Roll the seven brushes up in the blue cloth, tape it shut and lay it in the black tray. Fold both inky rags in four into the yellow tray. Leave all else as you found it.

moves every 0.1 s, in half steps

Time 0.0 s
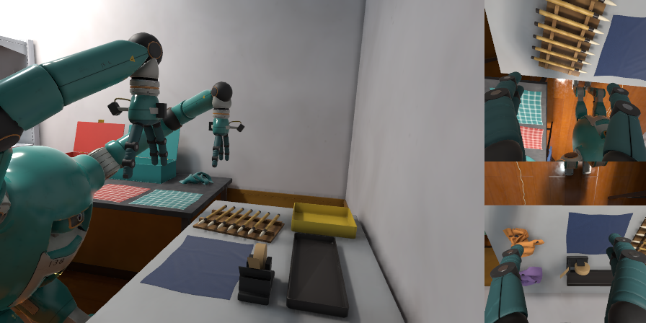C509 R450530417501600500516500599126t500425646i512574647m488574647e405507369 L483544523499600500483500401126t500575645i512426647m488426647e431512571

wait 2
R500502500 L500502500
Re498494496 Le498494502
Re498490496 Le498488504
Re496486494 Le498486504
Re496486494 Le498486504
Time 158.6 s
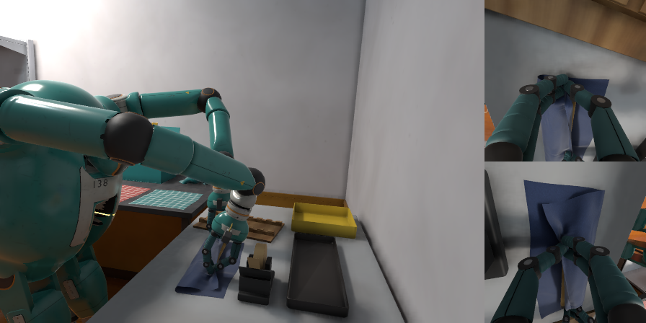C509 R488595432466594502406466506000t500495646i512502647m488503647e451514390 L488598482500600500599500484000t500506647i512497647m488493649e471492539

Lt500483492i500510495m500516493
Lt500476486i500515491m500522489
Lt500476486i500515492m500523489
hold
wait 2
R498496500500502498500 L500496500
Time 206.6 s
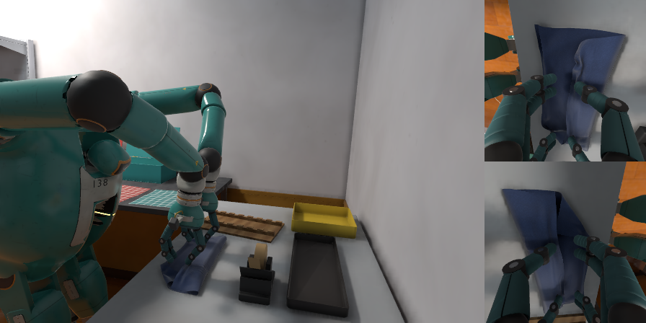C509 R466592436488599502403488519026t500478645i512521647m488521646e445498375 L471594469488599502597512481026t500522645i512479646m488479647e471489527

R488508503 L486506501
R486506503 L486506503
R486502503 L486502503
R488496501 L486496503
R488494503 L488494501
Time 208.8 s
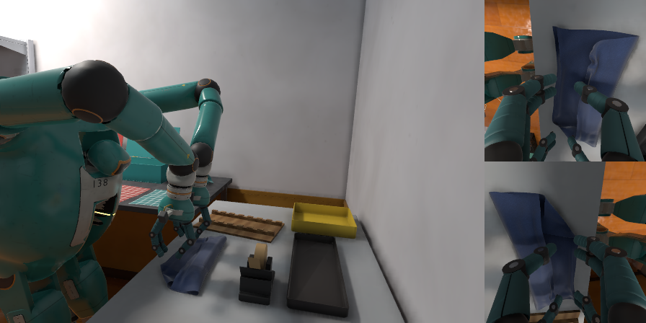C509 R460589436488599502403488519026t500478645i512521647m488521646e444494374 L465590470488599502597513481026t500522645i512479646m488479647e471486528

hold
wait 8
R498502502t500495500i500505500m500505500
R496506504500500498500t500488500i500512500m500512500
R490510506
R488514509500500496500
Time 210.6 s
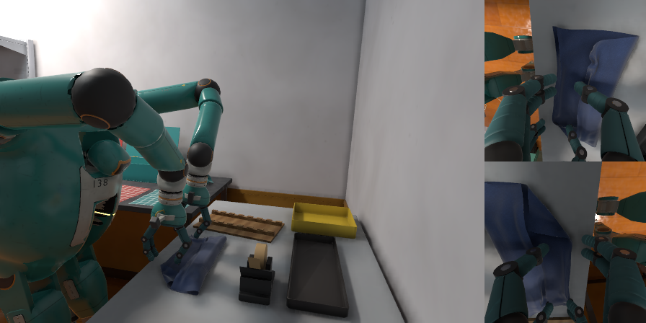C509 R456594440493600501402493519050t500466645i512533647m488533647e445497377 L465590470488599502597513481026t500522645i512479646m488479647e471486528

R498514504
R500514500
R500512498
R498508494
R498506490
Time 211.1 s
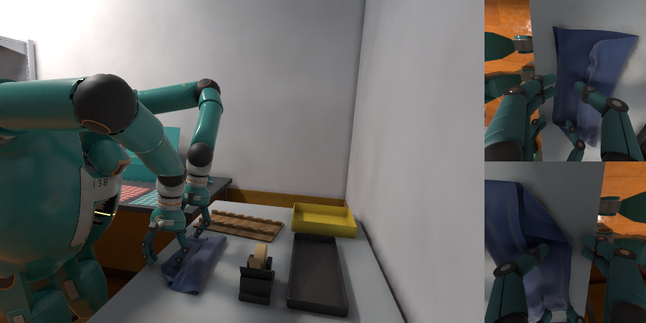C509 R456597440493600501402493519050t500466645i512533647m488533647e446499377 L465590470488599502597513481026t500522645i512479646m488479647e471486528

R495502484
R495500482
R495500482
R495500482
R491500482e493490488
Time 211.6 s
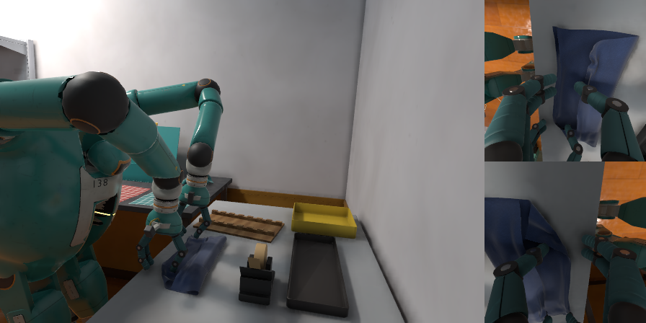C509 R454597435493600501402493519050t500466645i512533647m488533647e444498374 L465590470488599502597513481026t500522645i512479646m488479647e471486528

R489500482
R487498483
R483498481500500502500
R483500481
R481500483500500502500
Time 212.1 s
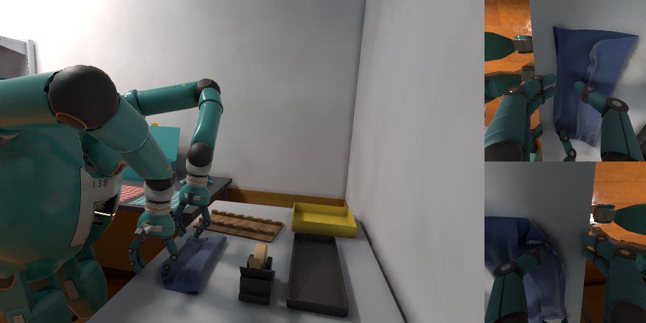C509 R450597430492600501402492519050t500466645i512533647m488533647e441497369 L465590470488599502597513481026t500522645i512479646m488479647e471486528

R481498483500500502500
R479498485
R479500485500500502500
R477500485
R477498485500500502500
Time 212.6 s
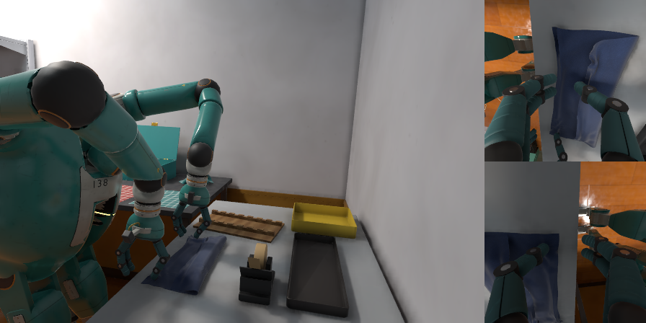C509 R444597426491600501402491519050t500466645i512533647m488533647e438496365 L465590470488599502597513481026t500522645i512479646m488479647e471486528

R475498485
R475498487500500502500
R477496489
R482492491500500500500
R486486495500500498500
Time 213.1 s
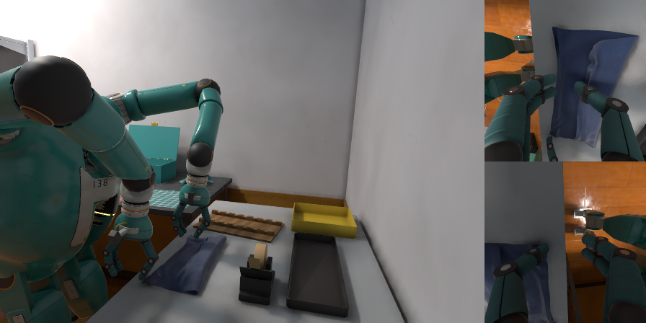C509 R438596423490600502402490519050t500466645i512533647m488533647e435495361 L465590470488599502597513481026t500522645i512479646m488479647e471486528

R492476500500500496500
R496472504500500496500
R498476506
R500482504500500498500
hold
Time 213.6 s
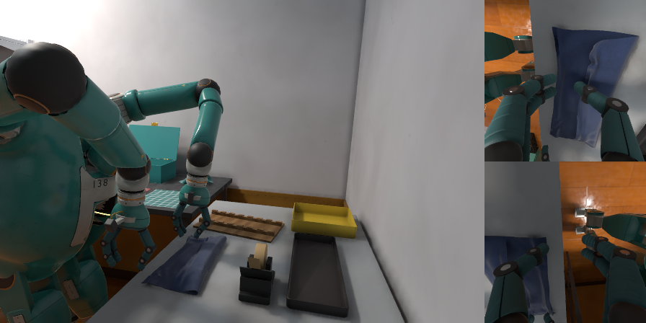C509 R438590424493600502402493519050t500466645i512533647m488533647e434491360 L465590470488599502597513481026t500522645i512479646m488479647e471486528

hold
hold
R506500504t500508500i500491500m500492500 L498500502
R512502507498500498500t500501500i500498500m500499500 L496502504500502496500
R521504513498502496500t500506499i500495499m500495499 L496506510498502494500
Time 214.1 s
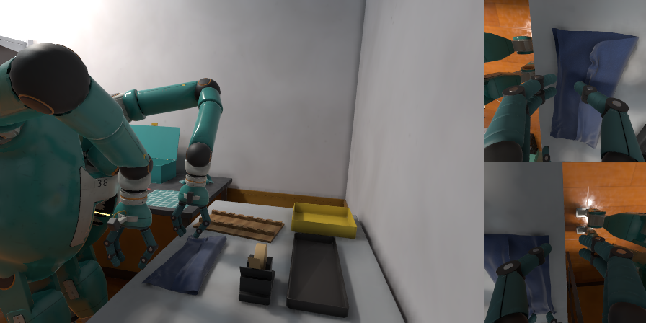C509 R439590425494600501402494519042t500469645i512529647m488529647e435491361 L465591471489599502598511481026t500522645i512479646m488479647e471485528

R527504517500502496500t500505500i500494500m500495500 L495508514498502494500e496486502
R533504521500502496500t500505500i500494500m500495500 L495508518498502492500e496484502
R535506520500502494500t500504500i500495500m500496500e519500527 L495506516498502490500
R535508520500502494500t500504500i500496500m500495500 L493510518500502490500
R535504518498502494500t500504499i500496499m500497499 L495508516500502492500
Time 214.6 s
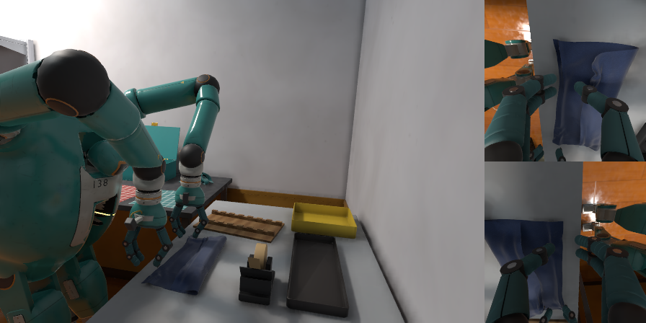C509 R448591430499600500402499521029t500476645i512522647m488523646e439492367 L463593476497600501598503479026t500522645i512479646m488479647e470482529

R527508515t500509498i500492498m500493499 L495510512498500494500
R519510511500500498500t500501500i500498500m500499500 L496510510498500496500
R512512505t500505499i500496499m500496499 L498512506
R510514504t500497501i500504501m500501501 L498512504
R506514502t500497501 L498512502
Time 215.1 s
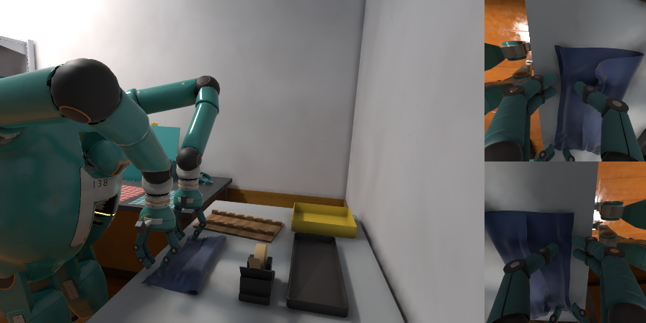C509 R453594432500600500402500522021t500481644i512518646m488520646e442494371 L463596478500600500598500479026t500522645i512479646m488479647e470483529

R504512500m500502501 L498512502
R504510500 L500510502
L500506502
R502502500
hold
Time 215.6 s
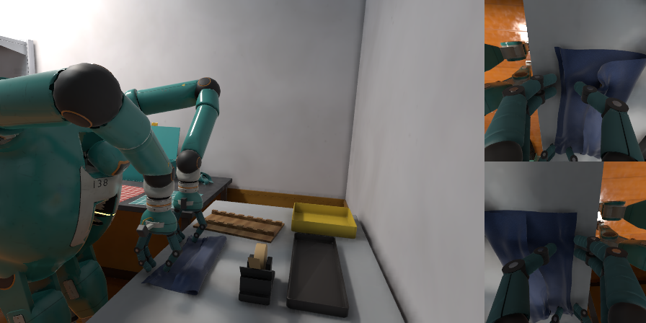C509 R454596432500600500402500521026t500478645i512521647m488521646e442496371 L463598478500600500598500479026t500522645i512479646m488479647e470484529

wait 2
R498502500 L500502500
R498504500
R498506502 L500504500
R500506502 L500506500
R500506500 L498506500
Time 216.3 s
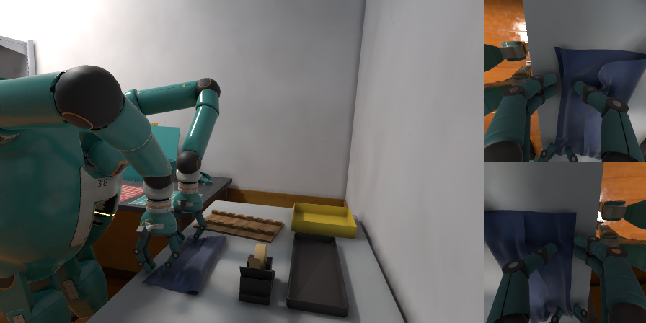C509 R453597432500600500402500522026t500478645i512521647m488521646e443497371 L463599478499600500598500479026t500522645i512479646m488479647e471485529

L500504500
L500502500
hold
R500502500
hold
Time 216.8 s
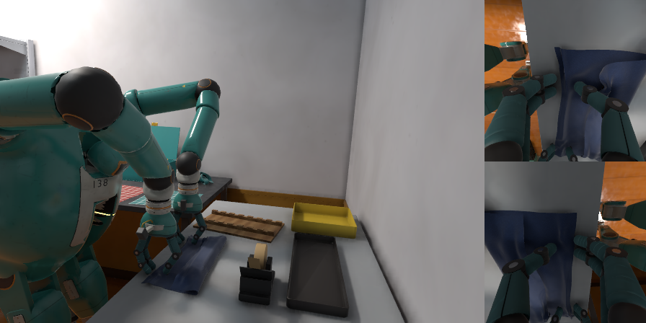C509 R453598432500600500402500522026t500478645i512521647m488521646e443497371 L462599478500600500598500479026t500522645i512479646m488479647e471485529

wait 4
R500502500 L500502500
R500504500 L500504500
R500504500 L500506500
R500504500 L500506500
R500506500
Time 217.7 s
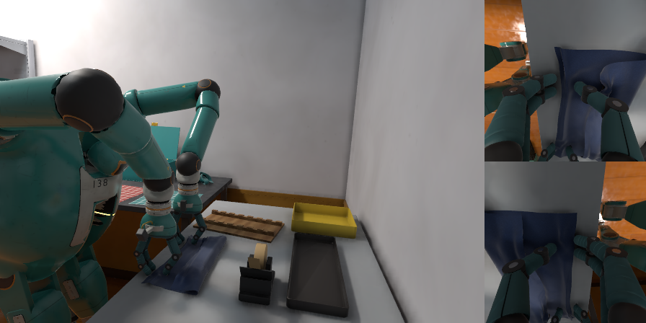C509 R453599432500600500402500521026t500478645i512521647m488521646e443498371 L462599478500600500598500479026t500522645i512479646m488479646e471486529

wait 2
Li500500501
Rt500501501i500498500m500498500 Lt500498501i500501501m500502501
Rt500504500i500495500m500495500 Lt500496500i500504500m500504500
L500504500t500495500i500504500m500505500
Rt500504500i500495500m500495500 Lt500495500i500505500m500505500
Rt500504500i500495500m500495500 Lt500495500i500504500m500505500
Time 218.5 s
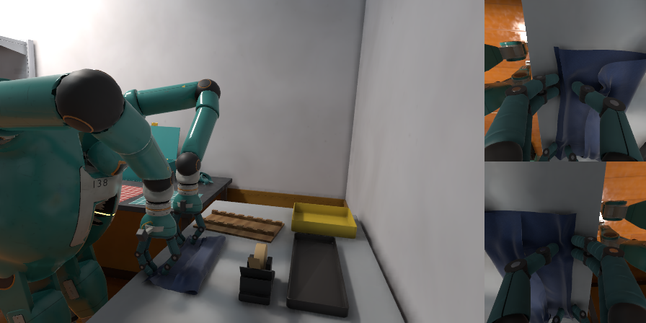C509 R453599432500600500402500521018t500482645i512517646m488516646e443498372 L462599478500600500598500478018t500518645i512483646m488483647e471486529

Ri500495500m500495500 L500502502t500495500i500504500m500505500
Rt500504500i500495500m500495500 L500504502t500495500i500505500m500505500
Ri500495500m500495500 Lt500495500m500505500
Rt500503501i500495500m500495500 Lt500495500i500504500m500505500
Rt500503501i500495500m500495500 Lt500495500i500504500m500505500
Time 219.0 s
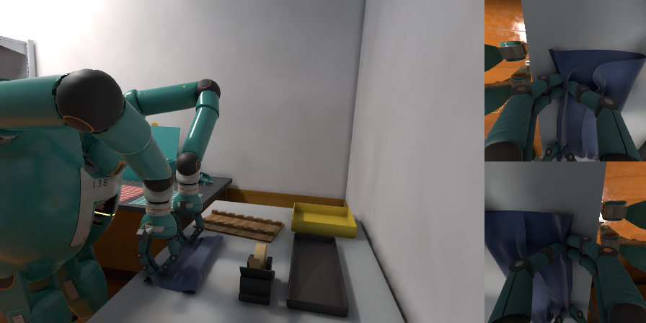C509 R453599432500600500402500521006t500487645i512510646m488509646e443498372 L462599478500600500598500478005t500511645i512488646m488490647e471486529

Rt500504500i500495500m500495500 Lt500496500i500504500m500505500
Rt500504500i500495500m500495500 Lt500496500i500504500m500505500
Rt500504500i500495500m500495500 L500506502t500496500i500504500m500505500
Rt500504500i500495500m500495500 Lt500496500i500505500m500505500
Rt500504500i500495500 L500506502t500499500i500505500m500505500
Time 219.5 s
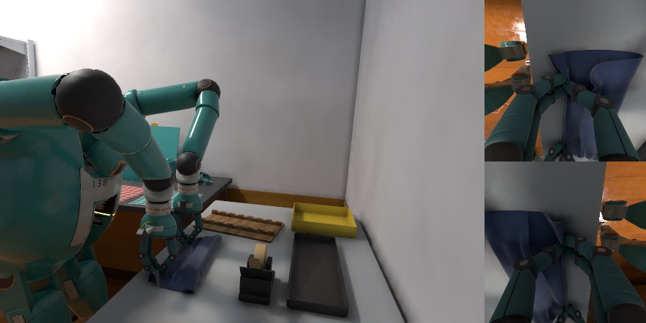C509 R453599432500600500402500521000t500491646i512504647m488504647e443498372 L462599478500600499598500478000t500507646i512493647m488495647e471486529

Rt500503499i500498499m500497499 L500506502i500506500
Rt500510496i500492496m500492496 Lt500497499i500502499m500503499
Rt500516493i500488494m500487494 L502504500t500490496i500506497m500508496
R500504498t500518491i500486493m500486493 Lt500484493i500510495m500512494
Lt500481490i500513493m500515492
L500504502
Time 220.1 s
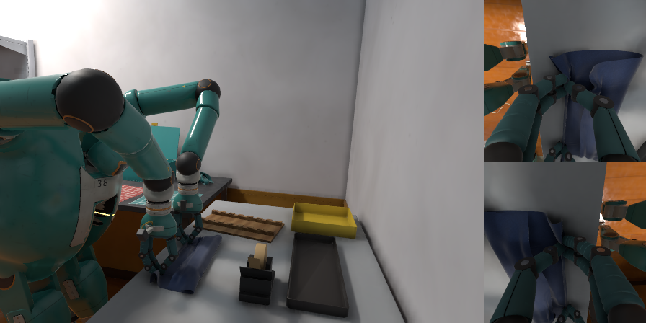C509 R454599432500600500402500521000t500492646i512503647m488503647e443498371 L462599478500600500598500478000t500507646i512495647m488496647e471486529

hold
hold
hold
L500506502
hold
R498506498
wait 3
R500502498m500486493 L500504502
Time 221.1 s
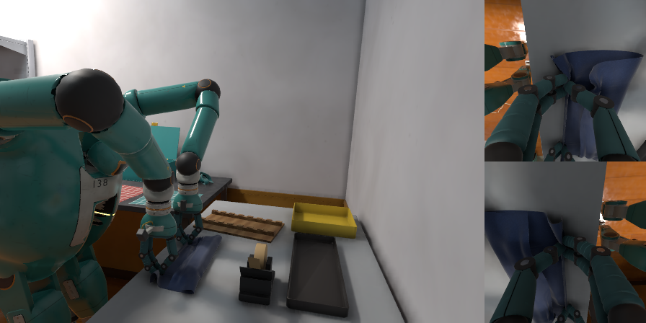C509 R454599432500600500402500521000t500492646i512503647m488503647e443498371 L463599478500600499598500478000t500507646i512495647m488496647e471486529

R500498498 L500500502
R502492498 L500494502502498500500
R502486498500498500500 L502488502
R504482498 L504484500
R506482498 L504484500500498500500
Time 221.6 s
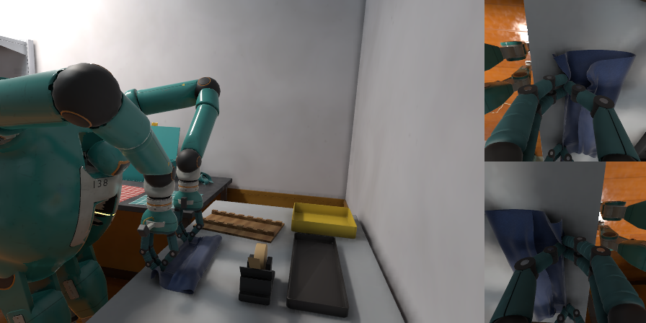C509 R454596432500600500402500520000t500492646i512503647m488503647e442496371 L463597478500600500598500479000t500507646i512495647m488496647e470484529

R508482498 L506484502
R510482498 L506486500
R510484498 L508486500
R510486498500500502500 L510486500
R512486497500498504500 L512486499502500502500
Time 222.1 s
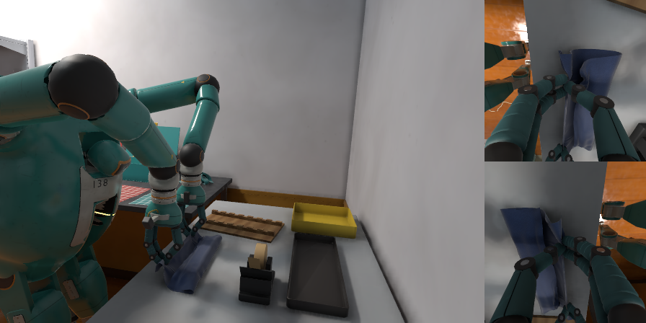C509 R457591432499600500402499520000t500492646i512503647m488503647e441493370 L465592477500600500598500480000t500507646i512495647m488496647e469481531

R514486497500500504500 L514488499502500506500
R516488495500500506500 L516490499502500506500
R518490495500500508500 L516492499502500508500
R518492495500500508500 L516492499502500508500
R520492495502500510500 L518494499502498510500
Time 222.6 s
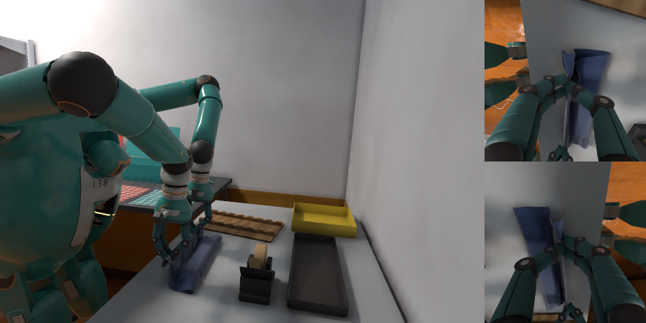C509 R461588431494600501402494520000t500492646i512503647m488503647e441492370 L469590477494600502598506480000t500507646i512495647m488496647e470482533

R520494495503500512500 L518494499503498512500
R520496495503500514500 L518496499503500514500
R520496495503500514500 L520498499503500514500
R520498495503500516500e506508510 L520500499503500516500
R520500495503500518500 L518500499505500518500
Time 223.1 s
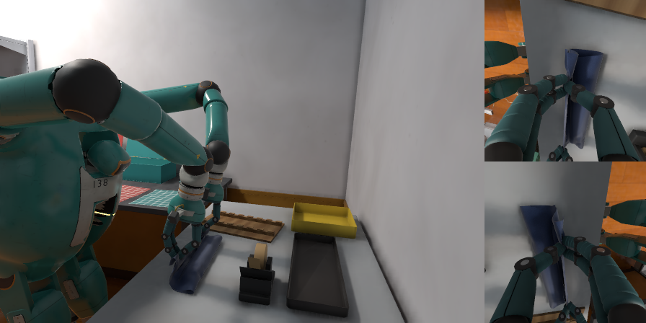C509 R466586430482598504404481519000t500492646i512503647m488503647e442494371 L473588476482598504596519481000t500507646i512495647m488496647e471487534

R522502495503500518500 L518502501505500518500
R522506493503500518500 L518504499505500518500
R520504493503500518500 L518506501505500518500
R514504495503500514500 L514504501503500514500
R508504496502500510500 L510504502502500510500
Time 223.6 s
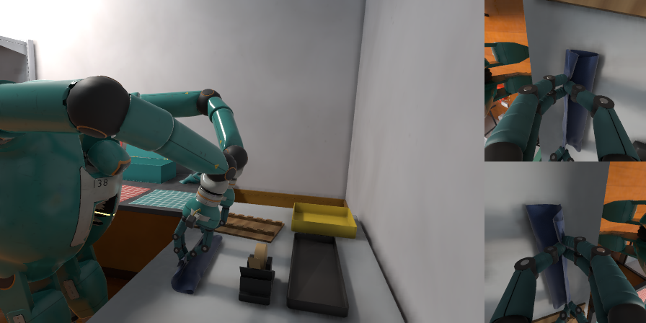C509 R471586429466594507408465518000t500492646i512503647m488503647e445500375 L478588475466594507592535482000t500507646i512495647m488496647e472494531

hold
hold
R500502498
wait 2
R502502496498502502500 L502502502500500502500
R504504496498502506500 L504504502502500506500
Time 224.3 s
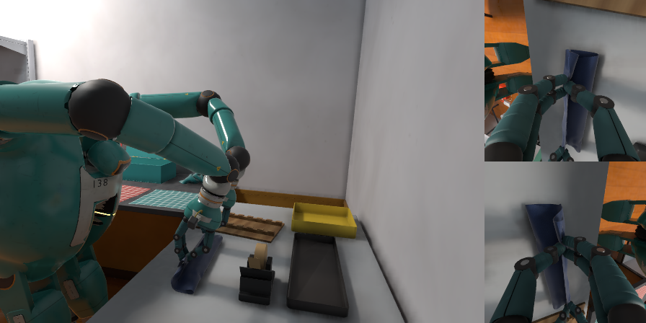C509 R471586429464593508409463519000t500492646i512503647m488503647e445501376 L478588475464593507591537481000t500507646i512495647m488496647e472495530

R508506496500500510500 L508506502502500510500
R512508495503500512500 L510506502503500512500
R514508495503500516500 L512508501505500514500
R514508495503500518500 L512508499505500516500
R514510495503500518500 L512508499505500518500
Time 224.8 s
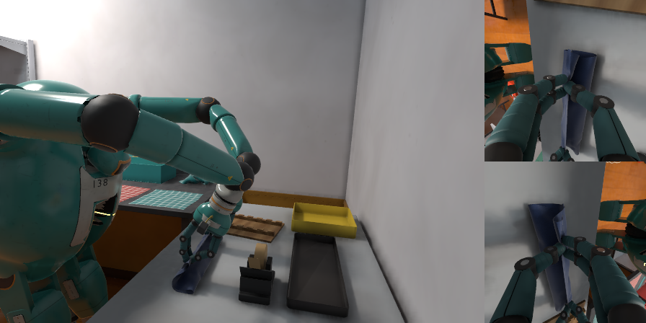C509 R474588429453588510414452518000t500492646i512503647m488503647e448507381 L480590474453588510586548482000t500507646i512495647m488496647e473502525

R512510495503500516500 L512510501505500518500
R510512496503500516500 L510510502505500518500
R510512496501500516500 L508510502505498516500
R506510498501500514500 L506508502503500512500
R504506498500500508500 L504506502502500508500
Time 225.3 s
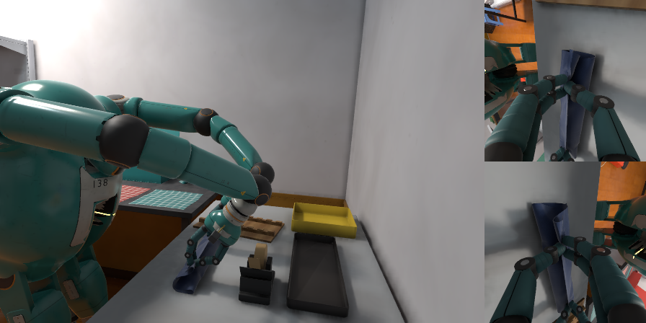C509 R477590429441580512422440516000t500492646i512503647m488503647e450515389 L482591474441580512578560484000t500506646i512495647m488496647e472511518

R502504496500500504500
hold
hold
Rt500517491 Lt500483491m500514493
Rt500510495i500493496m500493496 Lt500490494i500506496m500507495
Rt500497498i500506498m500507498 Lt500504498i500494499m500494498
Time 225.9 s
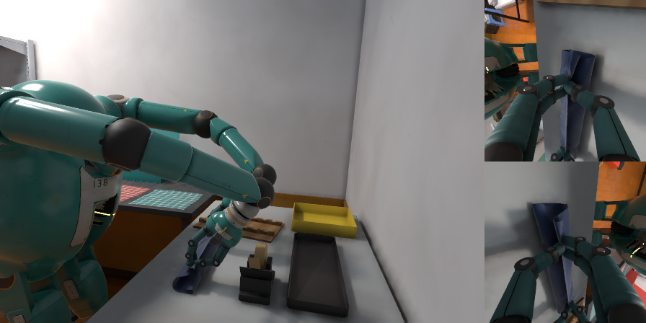C509 R477590429439578513423438516000t500492646i512504647m488504647e450516390 L483591474439579512577562485000t500506645i512495646m488496647e472513516

Rt500488500i500515500m500516500 Lt500513500i500486500m500485500
Rt500486500i500517500m500517500 Lt500516501i500485501m500484501
Rt500489501i500513501 Lt500512501m500487501
Rt500496500i500506500m500505500 Li500495500m500494500
Lt500505501m500499500
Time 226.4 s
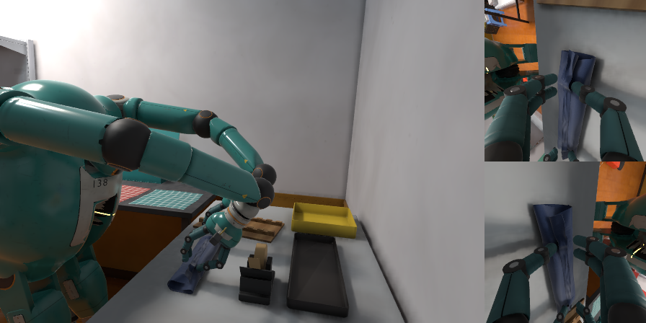C509 R477590428439579512423438516024t500479645i512520646m488520647e450516390 L483591474440579513577562485021t500518644i512480647m488480647e472513516

hold
Lt500505502
Lt500506502
hold
L502502500t500507502
R502498500 L504502500
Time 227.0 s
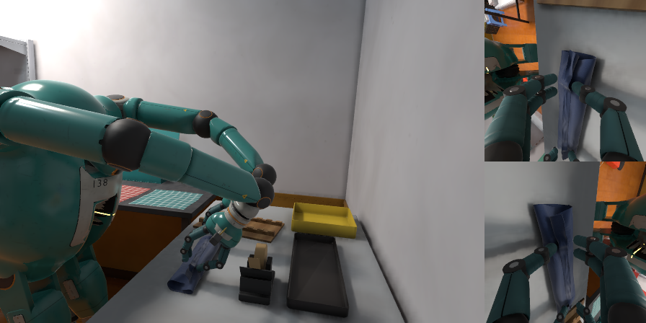C509 R477590428439579512423438516024t500479645i512520646m488520647e450516390 L483591474440579513577562485022t500519645i512480646m488480647e472512516

R504496500 L504500500t500507502
R506494500500500496500 L504498500500500496500t500507502
R506492500498500492500e502478492 L506494498498500492500t500507502
R506488500497500486500 L506490498497500488500
R504486500497500482500 L504486496497500482500
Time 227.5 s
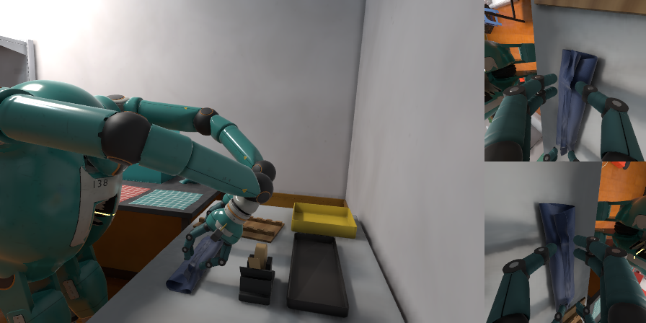C509 R478589428444582511420443517024t500479645i512520646m488520647e450513388 L484590474444582512580558484028t500525647i512480646m488480647e472510518

R502484502495500476500 L500484496495500476500t500497499
R496486504493500472500 L496484494495500470500t500495499
R490486506493500470500 L492486494495500470500e497438532
R488486507495500472500 L488486493493500470500
R490490506497500478500e487462479 L490490494495500478500
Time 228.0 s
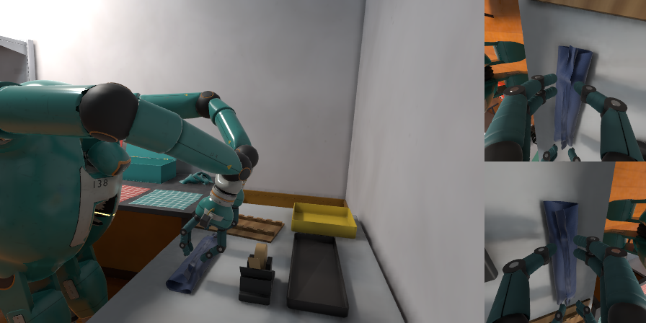C509 R477585429466594506408465519024t500479645i512520646m488520647e447501378 L483587473466594507592534482025t500522646i512480646m488480647e472495527

R494494504497500486500 L494492496497500486500
R498496502500500494500 L496498500498500494500
R500500500500500498500
R500500500
hold
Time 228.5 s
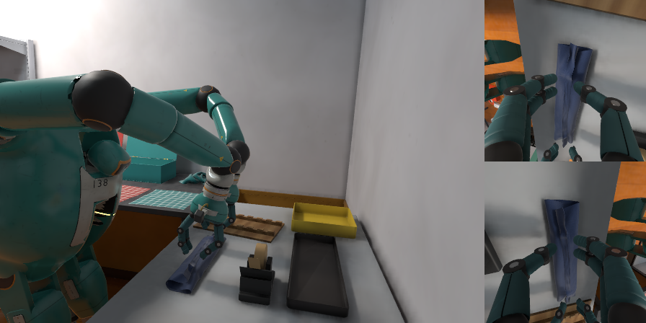C509 R477584430473596505406472519024t500479645i512520646m488520647e446497377 L482586473473596506594528481024t500521646i512480646m488480647e472491529

L500498498500500498500
R498502500500500496500 L498500494500500496500
R496502498498500492500 L496502490498500492500
R494504498495500484500 L491502480497502484500
R490506498495502478500 L487502475495502476500
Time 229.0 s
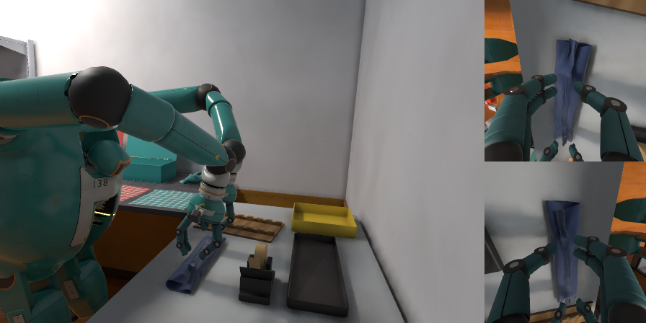C509 R476585430479598504404479520024t500479645i512520646m488520647e445496376 L481586470479598505596521481024t500521646i512480646m488480647e471489528

R488506501495502472500 L485504469495502472500
R486506499495500472500 L485504467493500472500
R486506501495500472500e492470496 L483504467493500472500
R486508499493502472500 L483504467493502470500
R488506501493502472500 L483504469495502472500
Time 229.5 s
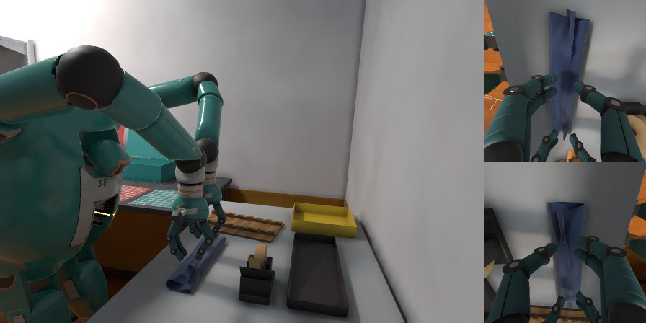C509 R473586429505600498402505521024t500479645i512520646m488520647e442489373 L478587462506600499598494479024t500521646i512480646m488480647e469480520

R488508499495500474500 L485504471495500476500e482470447
R492504500497500480500 L489502476495500482500
R494504500497500488500 L493500484495500488500
L496502494498500494500
hold
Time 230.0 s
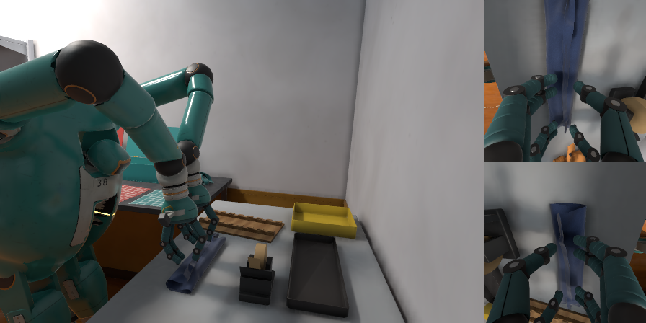C509 R472588429520598495404521521024t500479645i512520646m488520647e442487374 L475588457520598495596480479024t500521646i512480646m488480647e465475511

L500500500
hold
hold
R500502500 L500502500
R502504500 L502506500
R504508500 L504510500
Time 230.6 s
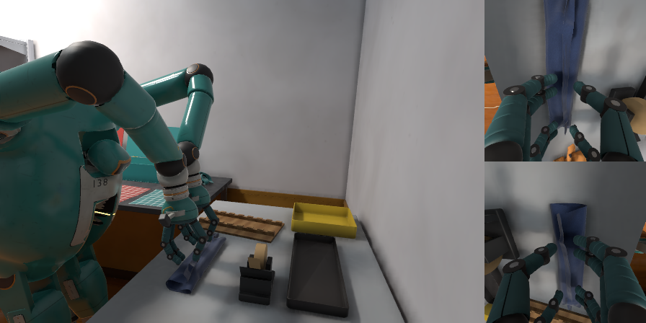C509 R472588429520598495404520521024t500479645i512520646m488520647e442487374 L476589457520598496596479479024t500521646i512480646m488480647e466476510

R506510500 L504514500
R508510500502502498500 L504514500
R510508498 L506510500
R512506497500500500500 L510506500
R512502497 L512504497
